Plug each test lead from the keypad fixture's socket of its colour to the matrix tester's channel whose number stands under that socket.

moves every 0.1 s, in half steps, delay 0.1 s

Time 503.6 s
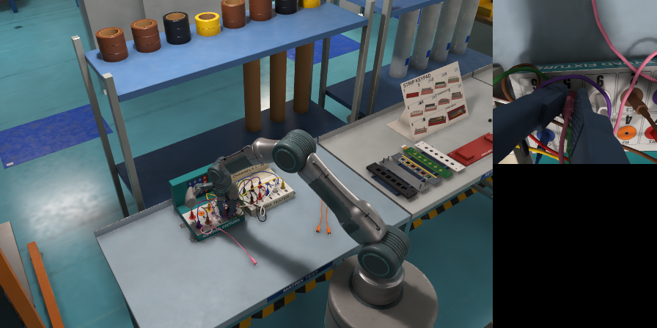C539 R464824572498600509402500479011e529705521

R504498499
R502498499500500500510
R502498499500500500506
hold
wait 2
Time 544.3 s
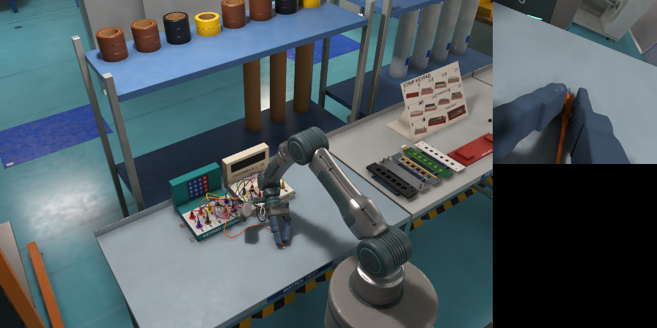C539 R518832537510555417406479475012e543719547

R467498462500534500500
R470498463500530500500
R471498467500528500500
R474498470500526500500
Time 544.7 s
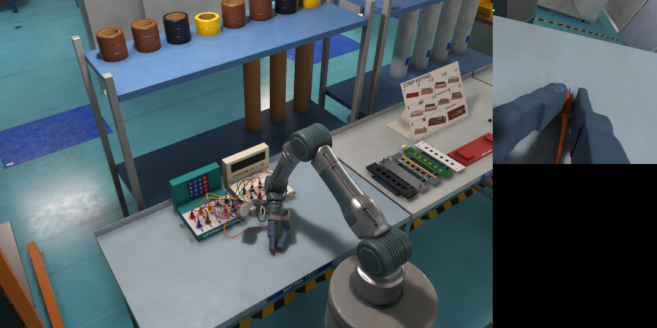C539 R511832529491555417402479496012e545715545

R475498474501524502500
R483498480501516502511
R492496488
hold
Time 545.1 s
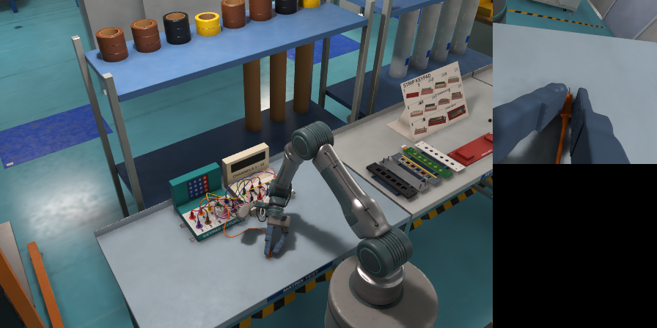C539 R508832526481555419403479508014e545712544

hold
hold
hold
R506494500
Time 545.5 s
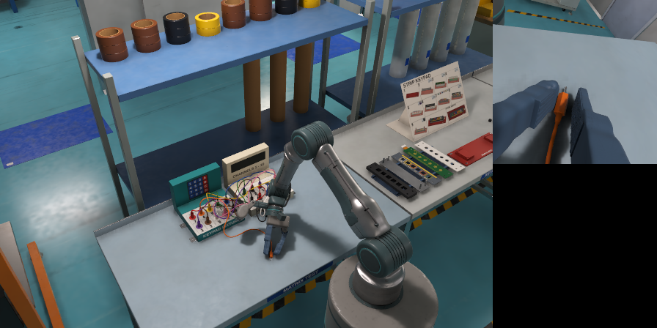C539 R507832526481555419403479508021e545712543

R508484506
R508472514494500500509
R506468519483498499500
R505468524474494497500
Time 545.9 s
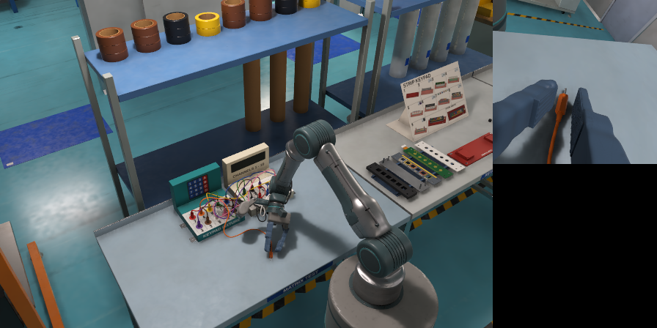C539 R508827528482551416402480509032e547712544

R504466526470494497500
R502472520476496497500
R502486508
hold
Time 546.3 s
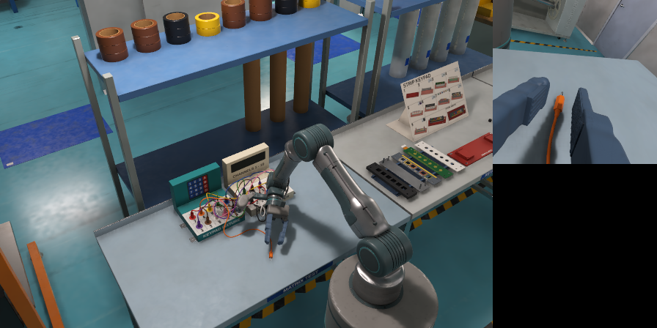C539 R509822533486537408402483509032e547719549

hold
hold
hold
R503508491498498501490
R505516482
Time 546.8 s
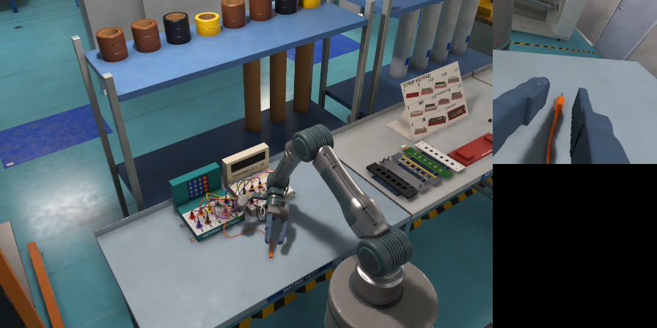C539 R509823532486537408402483509032e546719549

R508522477500496500500
R506520477500496500490
R501522477
R496524480
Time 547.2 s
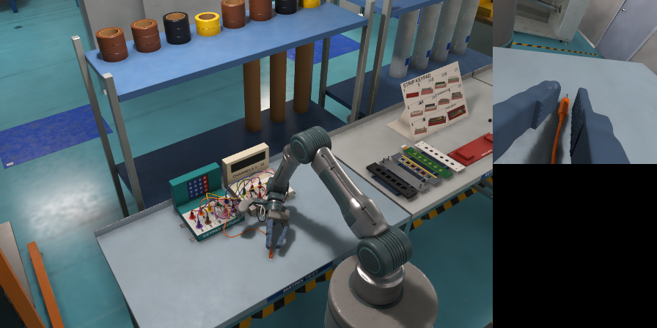C539 R510827528488536408402483506019e544722549

R497522482
R498518488
R500510492
R499508496502500501496
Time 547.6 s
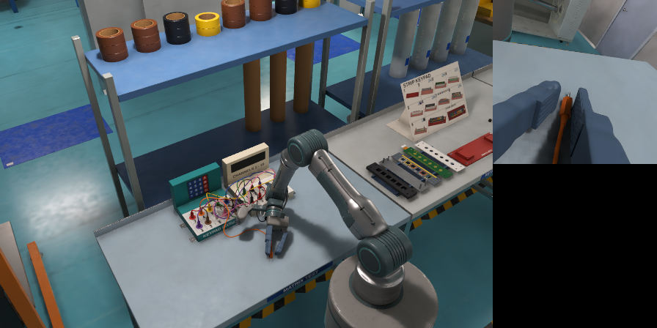C539 R509831525488536407402484506018e543724549

hold
hold
hold
R495506497501500502484
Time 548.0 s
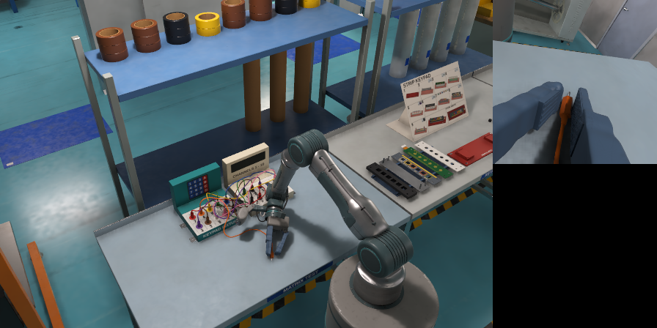C539 R510832525489536408401484506016e543724549

hold
R495504497
hold
hold
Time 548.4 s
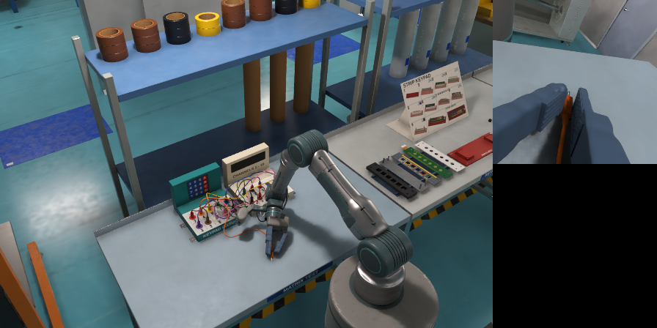C539 R509832525489536407401484506011e542725549

hold
R499486498
R500466500502500501500
R502436506509500503500
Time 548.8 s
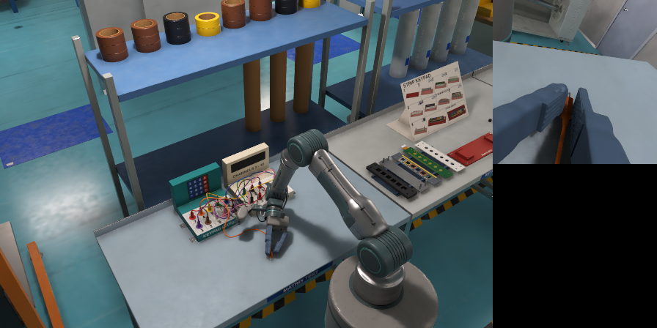C539 R509829525488537408402483506010e543722548

R502416514516498504500
R502400529525496505500
R503396543531494505500
R504394555538494507500
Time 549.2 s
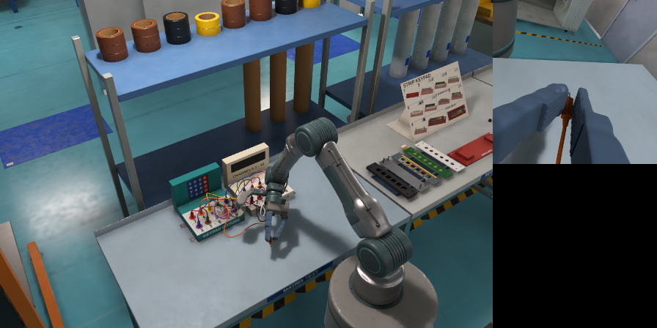C539 R509810531489552415402479501010e551702538

R504398561542494506500
R504404570546494507500
R508414581550496506500
R513430598554496505500
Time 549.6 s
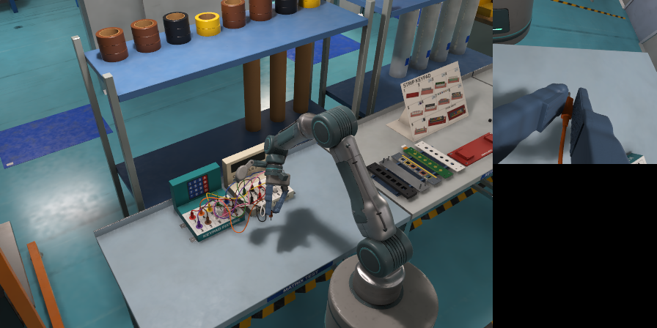C539 R510790546488576436403476489010e561685524

R517450610555498502500
R520474619557498502500
R519492626559500501500
R516500629559500501500
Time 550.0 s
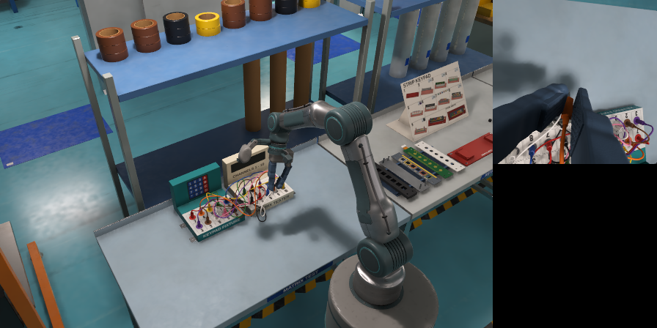C539 R514783571487595470404481479010e567679518

R509502631559502501500
R496504631556504500500
R487506629552504499500
R482516625548504500500
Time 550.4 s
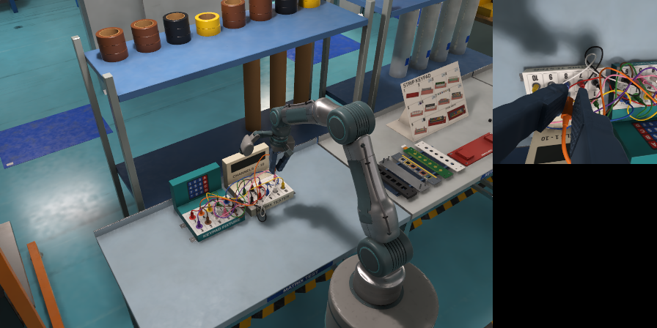C539 R514784598487599508404490476010e567680519

R482530614544504501500
R488564577535504500500
R495596539525504501500
R502614514515502500500
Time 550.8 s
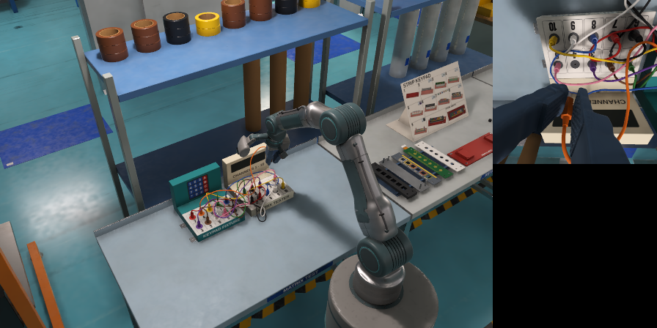C539 R511796616488594533403496477010e562686526

R503612503
R500592500
R496568499
R497542497
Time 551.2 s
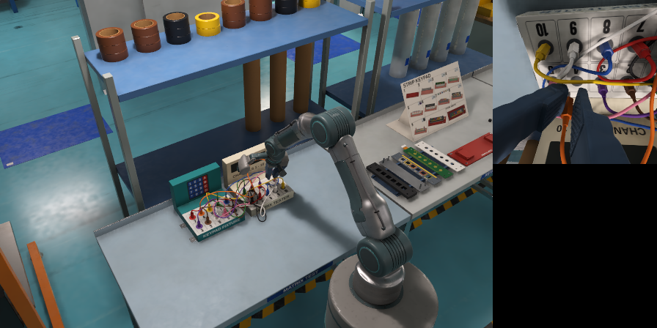C539 R511815617488593535403497477010e557693533

R497526497
hold
R501502498
hold
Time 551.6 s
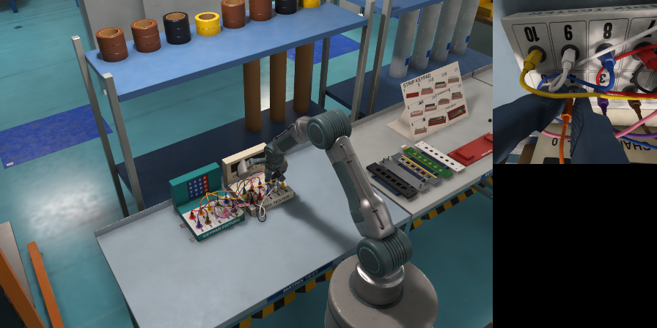C539 R510819617488593535403497477010e556695535

hold
R501504498501500504500
R499508498504500505500
R494508502504500505500
R487502504
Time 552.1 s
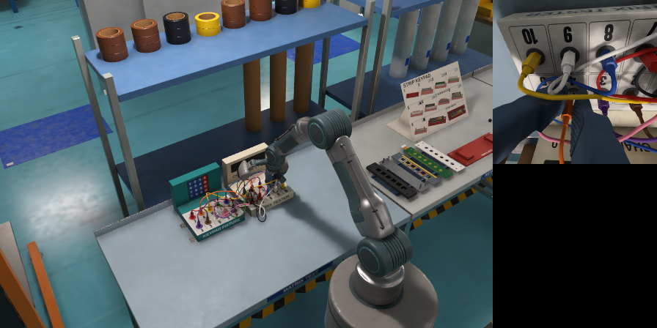C539 R510820617486592536403494477010e556696535

R489500503
hold
R501498498
R501500498
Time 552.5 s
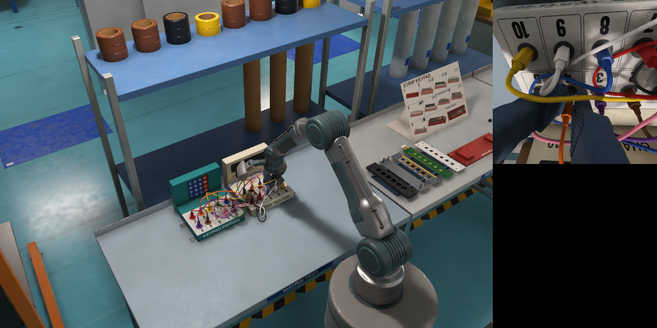C539 R508821618486592536403494477010e556697536

R501502498
R501504498
R501506498
R501506498
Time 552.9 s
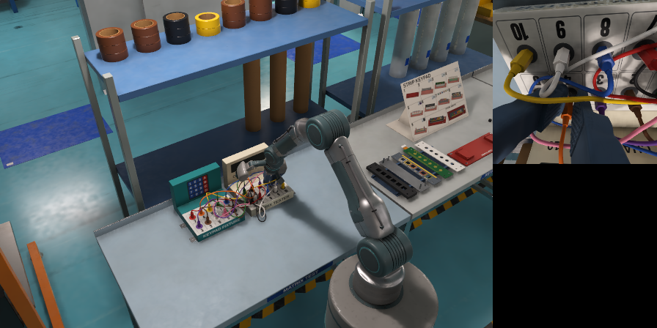C539 R508822618486592536403494477010e555697536

hold
hold
R501512498
R501520498
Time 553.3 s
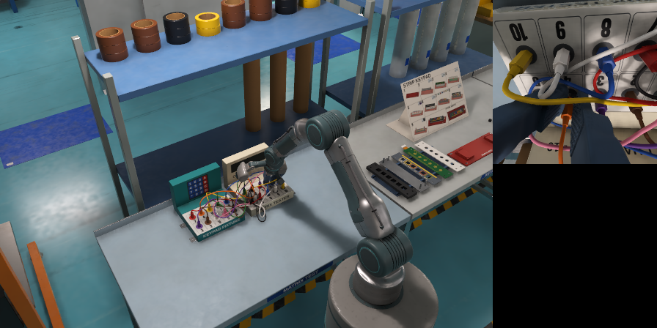C539 R508823618485592537403494477010e555698537

R501518498
R501512498500500500510
R501506498498500499506
R502498499
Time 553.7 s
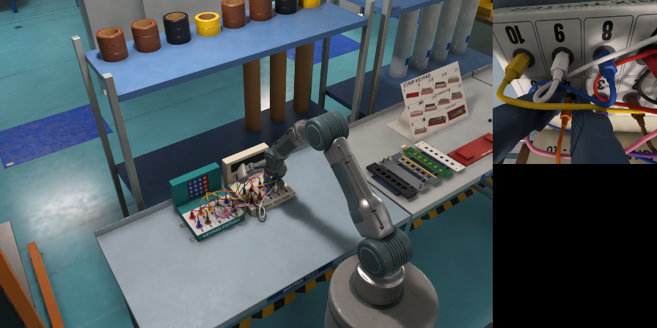C539 R508824618486592537403495477020e555698537

R500494500488502495500
R500492500479502492500
R500490500474502491500
R500490500474502491500
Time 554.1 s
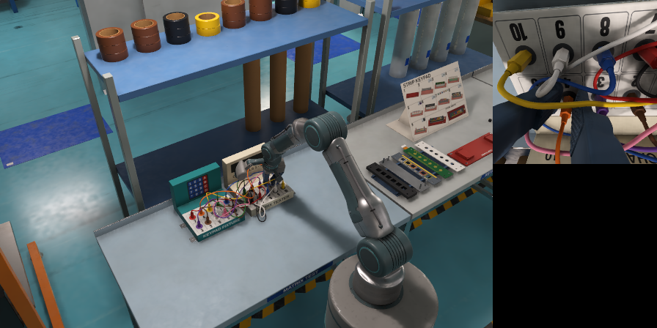C539 R508823618491597525402497478016e554701540

R501492498474500489500
R503494495476500489500
R503496495484500495500
hold
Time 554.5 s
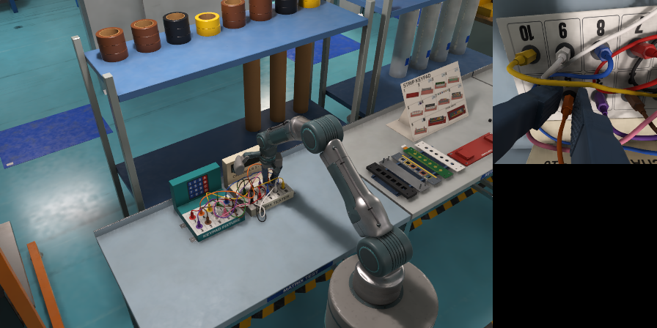C539 R508822618498600509402499479016e552707544

R501498498500500500500
R501498498502500499484
hold
hold
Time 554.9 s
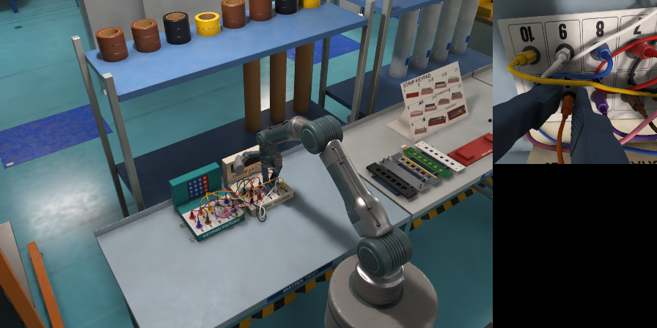C539 R508822618498600509402499479012e552707544

hold
hold
R504508499
R504520499
R503534497
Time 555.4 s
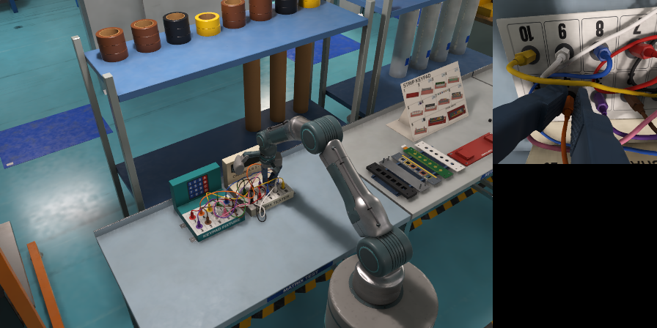C539 R508823618497600509402499479010e552707544

R501540498
R503536497
R503534497
R503518497
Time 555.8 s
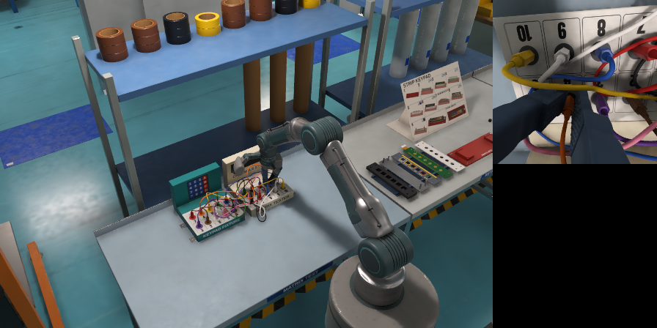C539 R508824618497599511402499478010e552708544

R503504497
R503500497
R503500497498502499500
hold
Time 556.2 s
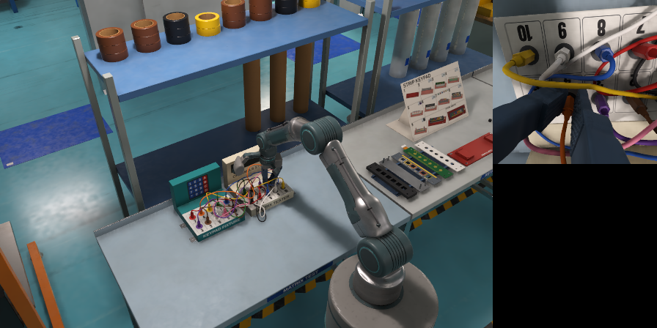C539 R508824618497600509402499479010e552708544

hold
R501500498
R501498498500500500510
R501498498500500500506
hold
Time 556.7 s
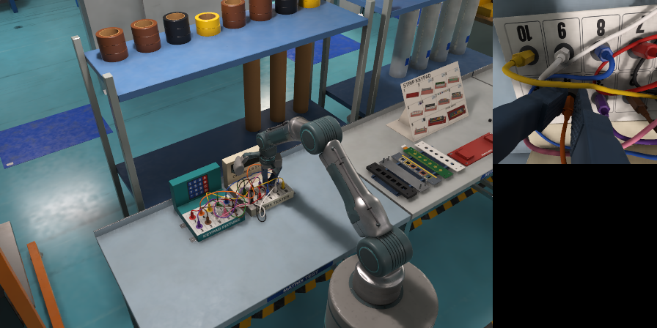C539 R508824618497600509402499479020e552708544

hold
hold
R499498498
R499496498
R499486498
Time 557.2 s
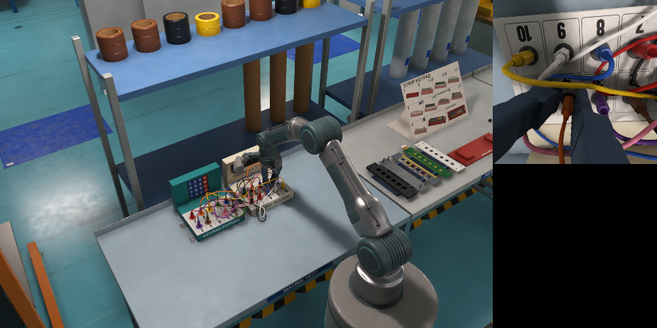C539 R508824618498600509402500479017e552708544

R499472498
R499452498
R501434498
R503410497
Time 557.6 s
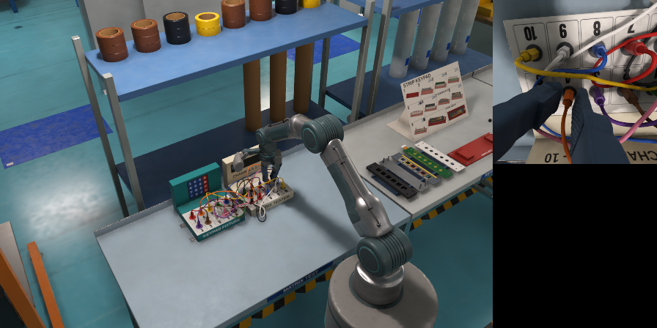C539 R508815618498600509402499479017e553704542

R506398492
R514394477
R525402459500500500540
R540422438500500500540
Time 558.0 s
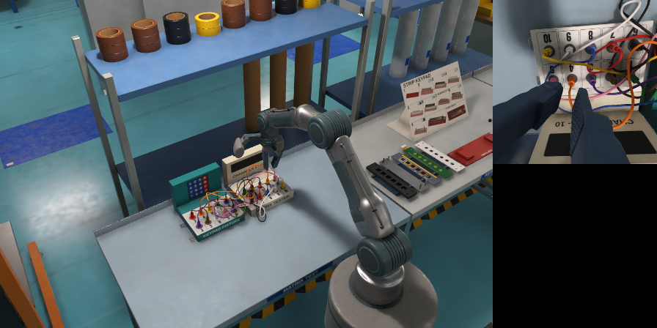C539 R511794614497600509402499479017e559692533

R548444423500500500540
R549462420498500501540
R547472427498500499524
R537482443
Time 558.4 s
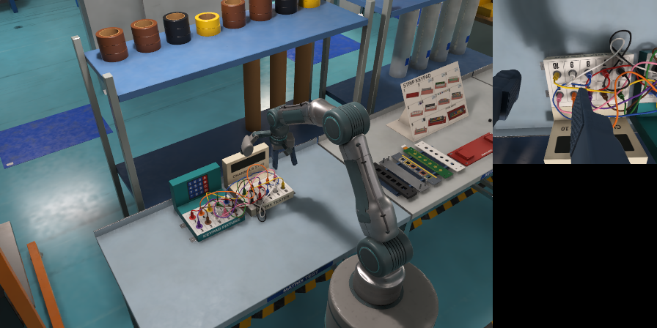C539 R521785598497600509402499479070e567680519

R526488456
R513492475
R505496490
hold
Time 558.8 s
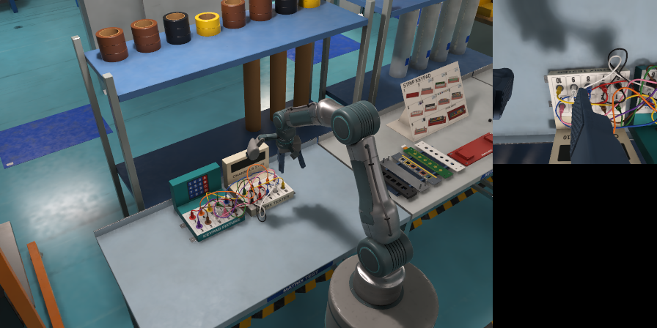C539 R524784593497600509402499479070e570677515

hold
hold
hold
hold
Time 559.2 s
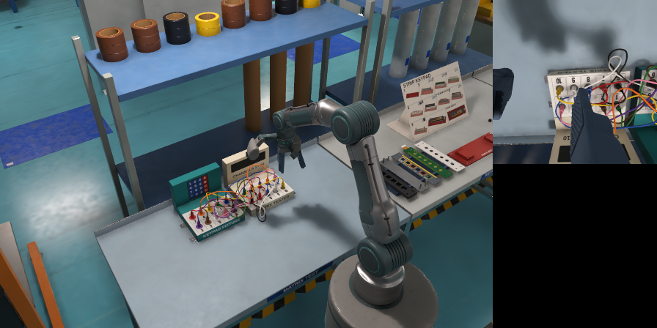C539 R524784593498600509402499479070e570677515

hold
hold
hold
hold
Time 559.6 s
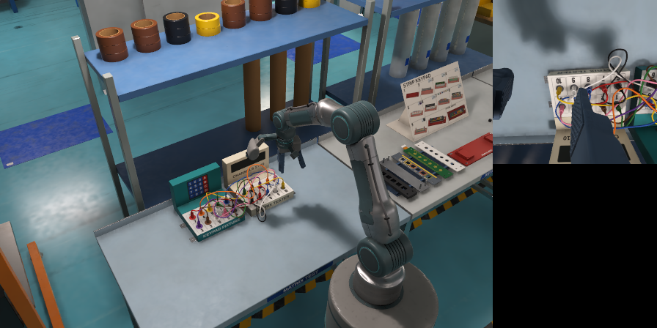C539 R524784593498600509402499479070e570677515

hold
hold
hold
hold
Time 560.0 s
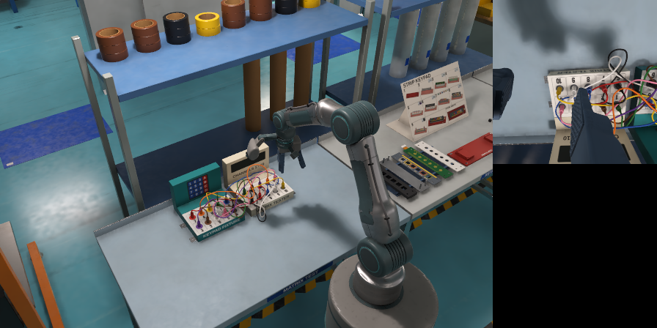C539 R524784593498600509402499479070e570677515

done
